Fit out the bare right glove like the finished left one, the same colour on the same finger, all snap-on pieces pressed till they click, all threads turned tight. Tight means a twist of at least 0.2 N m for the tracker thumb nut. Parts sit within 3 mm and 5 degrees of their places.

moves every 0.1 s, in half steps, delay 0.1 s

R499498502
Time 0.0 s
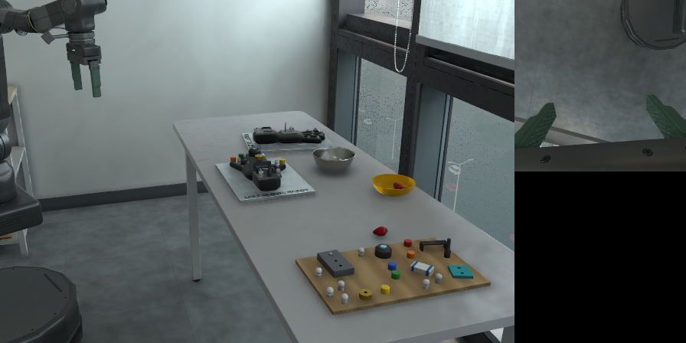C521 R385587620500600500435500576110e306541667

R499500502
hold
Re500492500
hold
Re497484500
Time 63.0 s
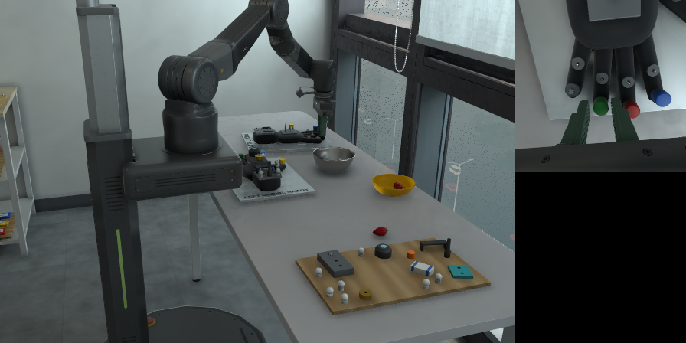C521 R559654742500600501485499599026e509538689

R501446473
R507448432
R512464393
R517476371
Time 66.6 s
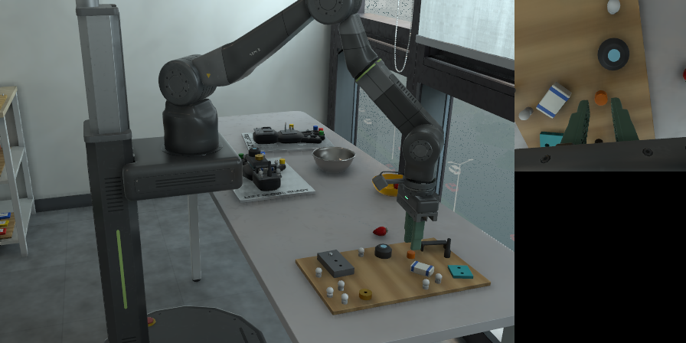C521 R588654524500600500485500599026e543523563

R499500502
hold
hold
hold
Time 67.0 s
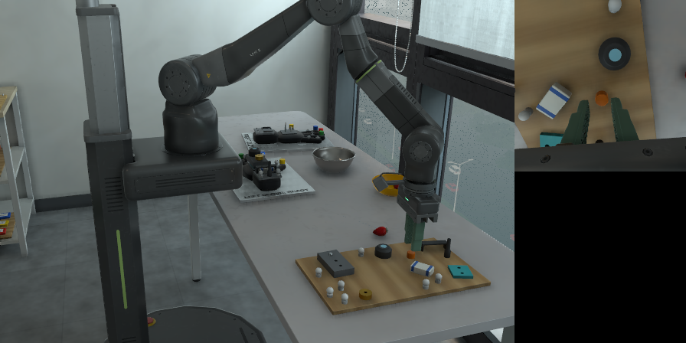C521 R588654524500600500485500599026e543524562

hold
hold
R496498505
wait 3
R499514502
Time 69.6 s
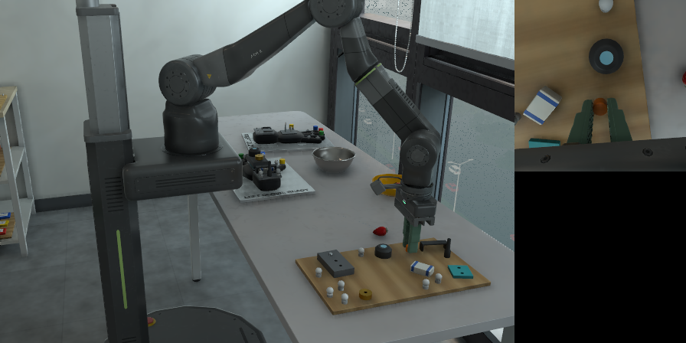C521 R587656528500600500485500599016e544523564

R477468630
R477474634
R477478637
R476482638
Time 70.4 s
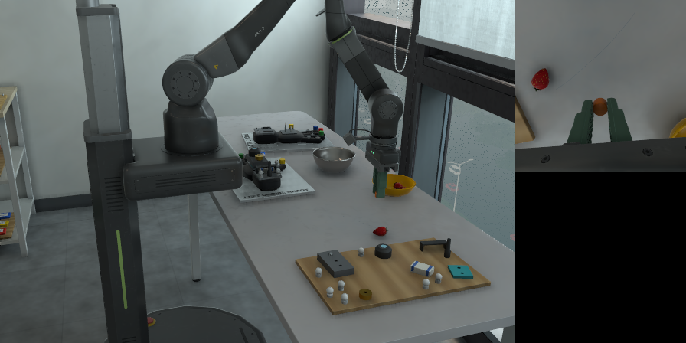C521 R578645586500600500484500599016e538504605

R479488638
R477490637
R476492638
R476492638
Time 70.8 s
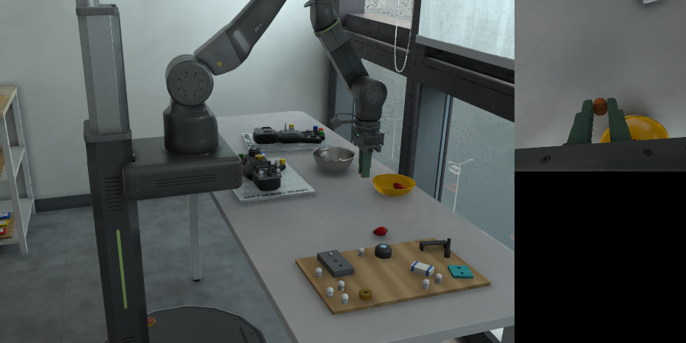C521 R574643612500600500484500599016e534502620

R476492638
R477492637
R479494638
R479496638
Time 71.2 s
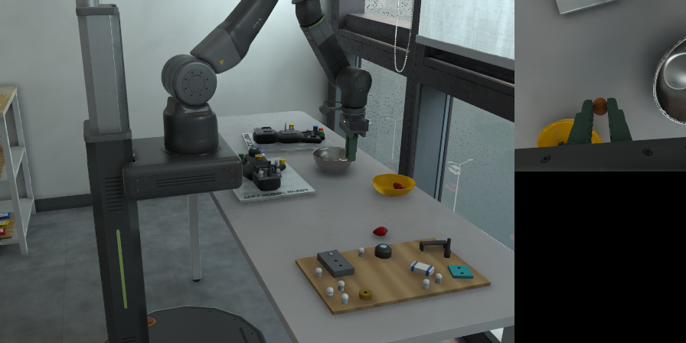C521 R569642642500600500484500599016e527501638

R477498637
R477498637
R479498638
R477498637
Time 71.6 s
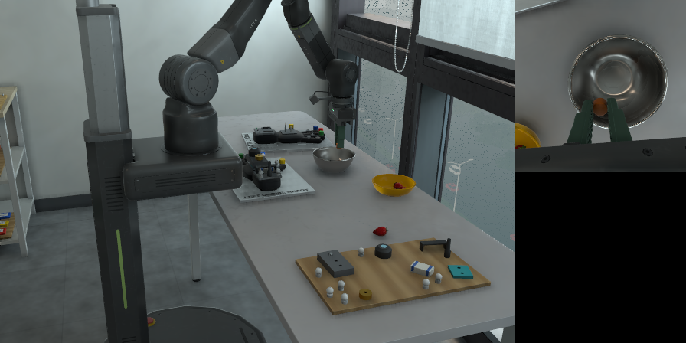C521 R565642671500600500484500599016e519504654

R478500635
R478502635
R478504635
R477506634
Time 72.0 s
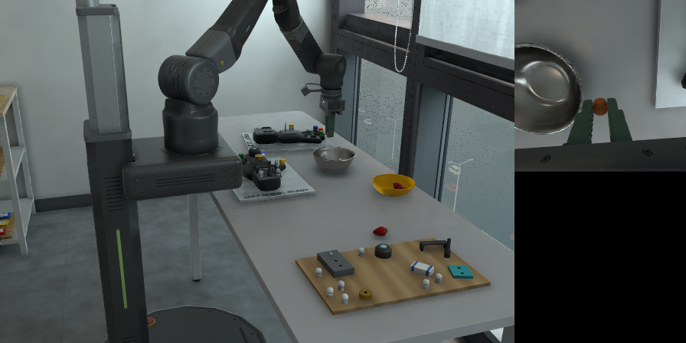C521 R560642701500600500484500599016e512511669

R478510622
R482514605
R488516574
R493518545
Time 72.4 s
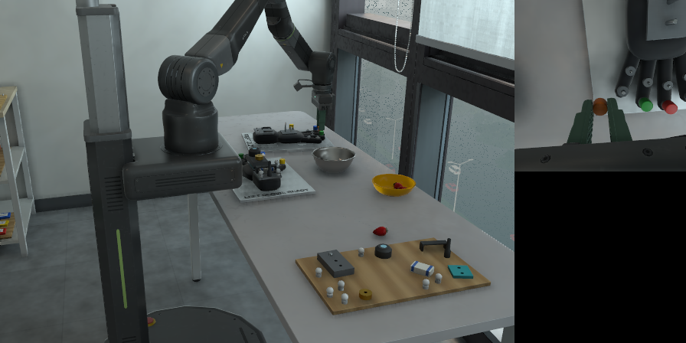C521 R556644727500600500484500599016e507522681

R497514520
hold
R500500497
hold
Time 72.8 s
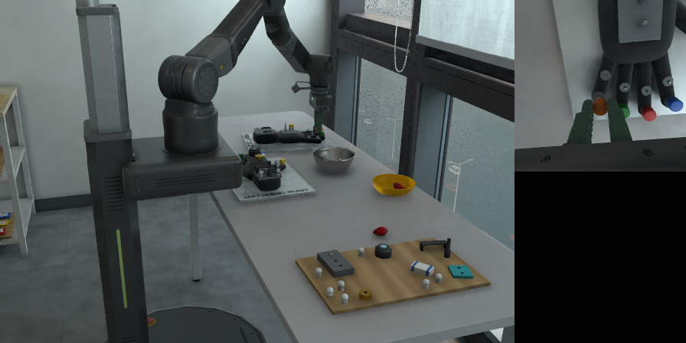C521 R555648734500600500484500599016e506527685

hold
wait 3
R499498494
hold
hold
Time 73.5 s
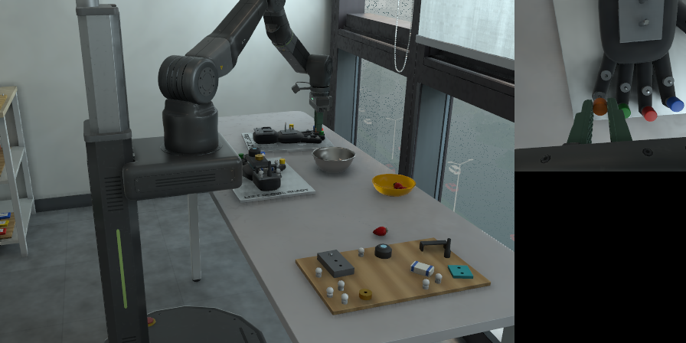C521 R555648734500600500484500599016e506527685

hold
R500510500
R501522498
R500524497
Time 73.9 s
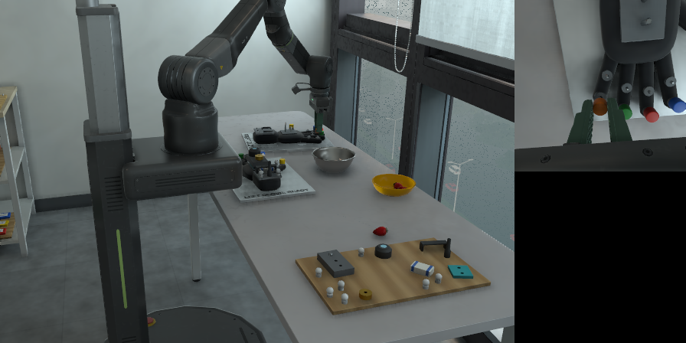C521 R555649734500600500484500599016e507527685

R500518497
R497516498
R498520499
R500522497
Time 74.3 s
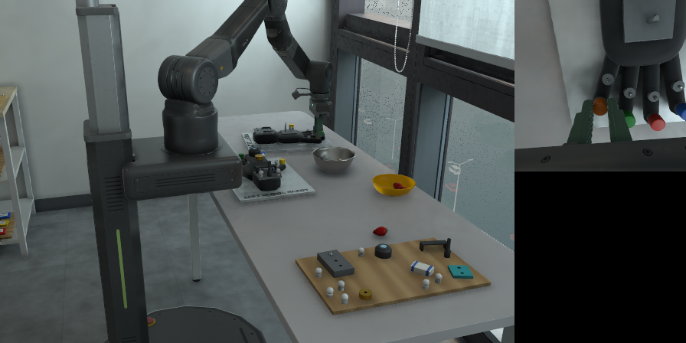C521 R555653733500600500484500599016e508530686

R500526497
R500528497
R500526497
R500512497
R500498497
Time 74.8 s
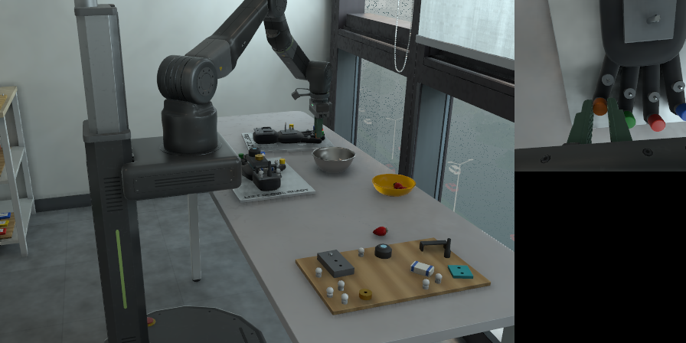C521 R555653733500600500484500599016e508531686

R500494497
hold
hold
R500494497500500500510
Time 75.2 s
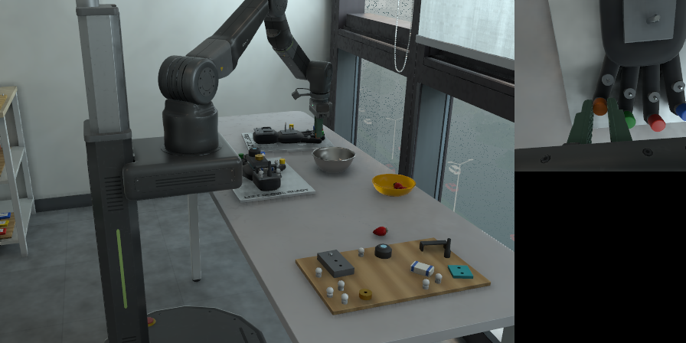C521 R555653733500600500484500599016e507530686

R500494497498500499508
hold
hold
hold
hold
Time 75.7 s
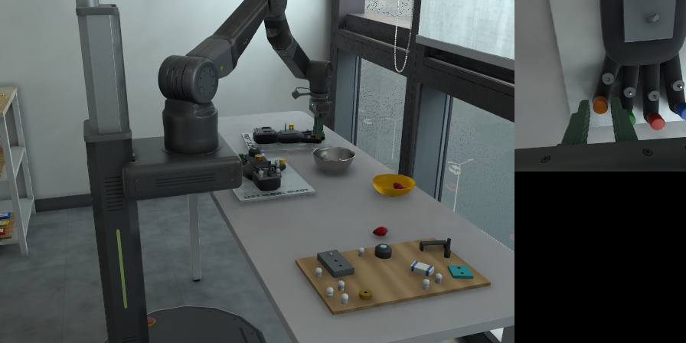C521 R555653733500600500484500599024e507530686

R499486494
R501462486500496500500
R510450457502494501500
R521458415502492501500
R528472383500492500500
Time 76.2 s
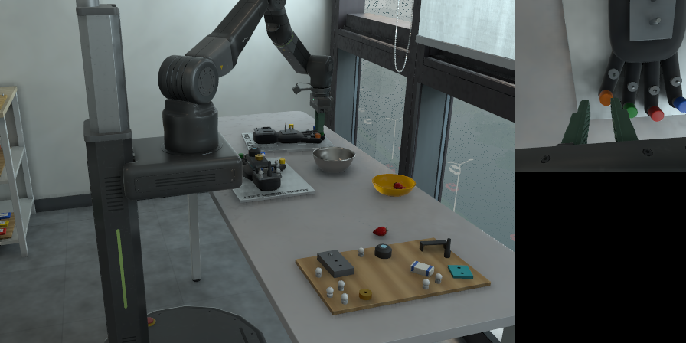C521 R556647730500600500482500598024e507524683

R529480368500492500500
R526486366500492500500
R525490364498490499500
R522492365498490499500
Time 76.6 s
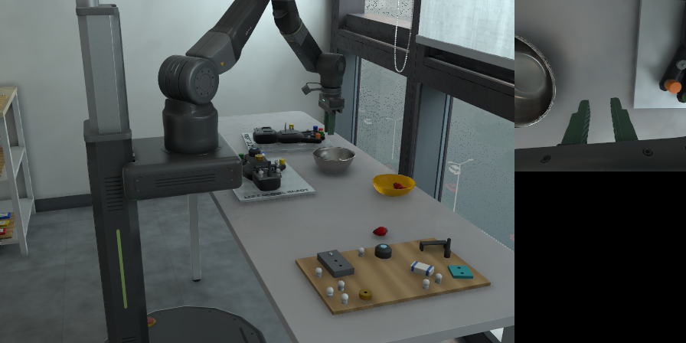C521 R562642703500600501476499597024e513512670

R519494362500490500500
R514494361500488500500
R511496362498488499500
R509498362498488499500
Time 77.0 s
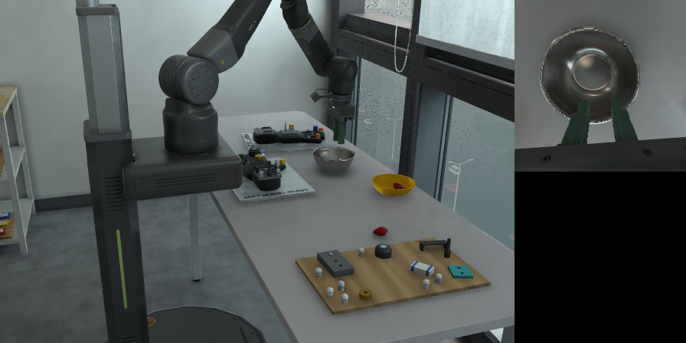C521 R567641674500600501468499595024e519505655

R506498362499488502500
R501500362499488502500
R499500362498488499500
R496500362498488499500
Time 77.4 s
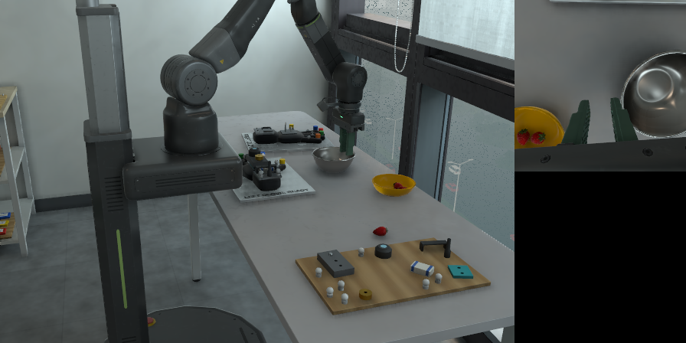C521 R568641645500600501460499592024e525500640

R493502363500488500500
R490502363500486500500
R486502362498486499500
R482504364498488499500
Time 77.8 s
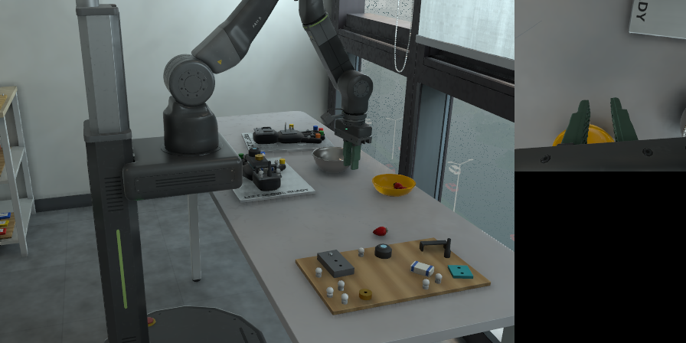C521 R567642616500600501451499587024e530498622

R476504365497488500500
R476504365497486500500
R473506365498486499500
R469508367500488500500
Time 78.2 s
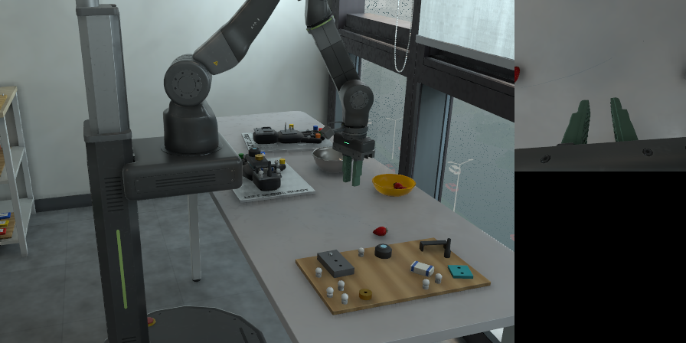C521 R562643587500600500443500582024e532498603

R464506368499488502500
R464506368497488500500
R460508370498490499500
R457508370498490499500
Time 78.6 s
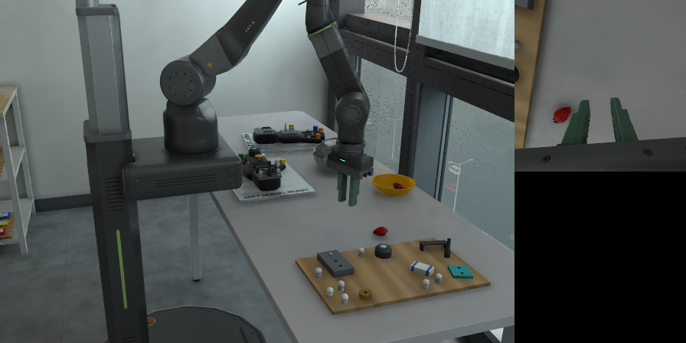C521 R554645555500600501435500576024e530500576

R454508370497490500500
R450510372499490502500
R449512374499490502500
R450514382497490500500
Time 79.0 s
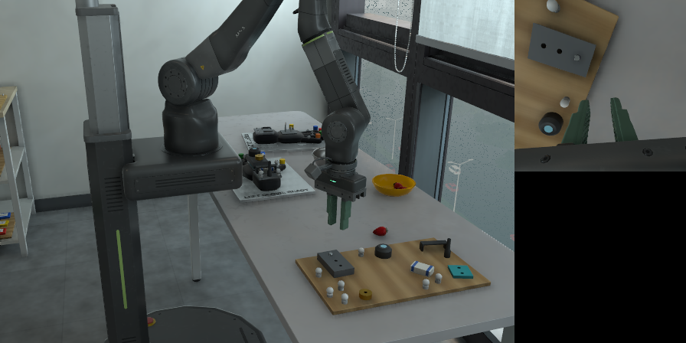C521 R546646531500600501430499572024e526502561

R453514395498492499500
R460514418498494499500
R472514442499494502500
R485512468499494502500
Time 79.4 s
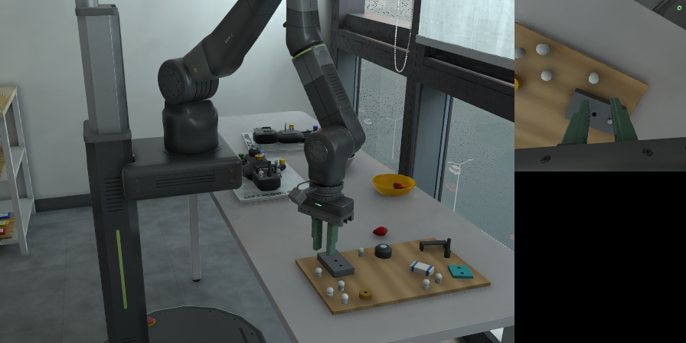C521 R536650508501600501426500568024e519507545

R494510488
hold
R499502502
hold
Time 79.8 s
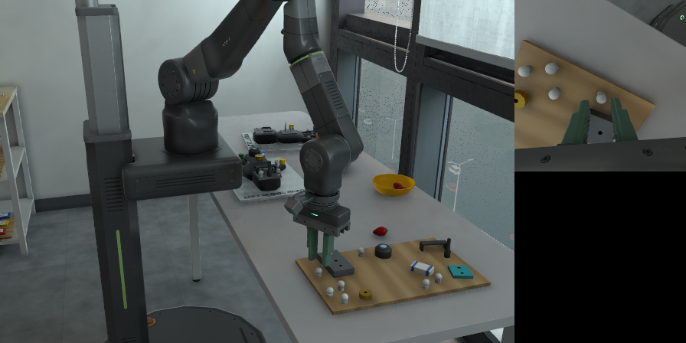C521 R534652504500600500424500565024e518510541

hold
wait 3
R498500506
hold
hold
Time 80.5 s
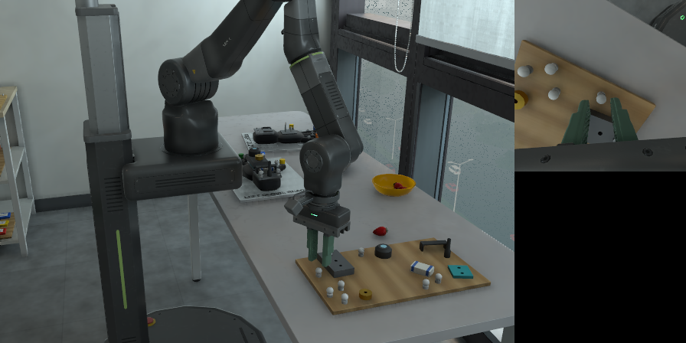C521 R533652504500600500424500566024e518510541

hold
R499514502
R499530502
R499532502
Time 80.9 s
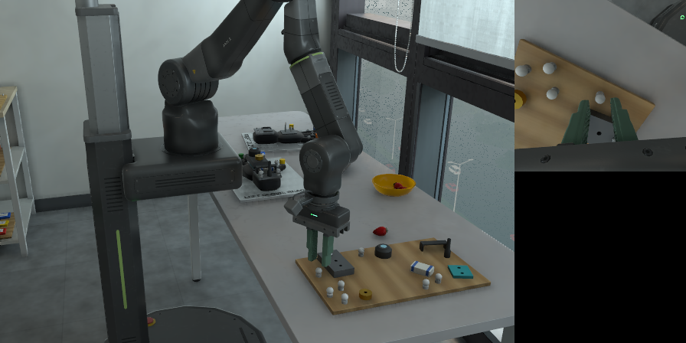C521 R533653504500600500424500566024e519511541

R500524500
R499516502
R499508502
R499502502
